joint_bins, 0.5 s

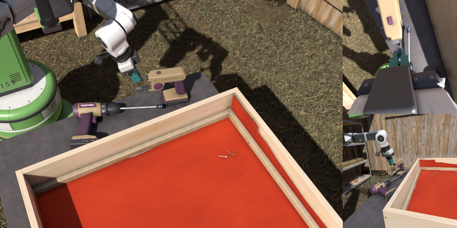R joints -133 81 92 116 -64 -81 -59, 452 438 168, 9 33 -94, 97 -26 0, 10. Torso joints 351. Camera 1314 105 1178, -52 30 -80, 45 89 4

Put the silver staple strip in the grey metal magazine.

131 118 137 115 141 136 133 19 128
